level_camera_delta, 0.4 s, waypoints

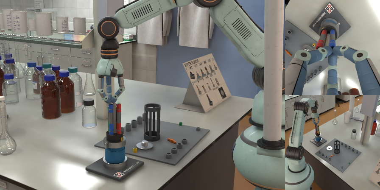R -111 368 1247, 1 100 0, -96 1 29, 2, tips 0 -9 146, 8 4 146, -7 4 146. Base. Camera 1446, 0 27 96, 100 -1 0

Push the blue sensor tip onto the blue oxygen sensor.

R500510500500500500502t500499500i500501500m499501500 B500500500
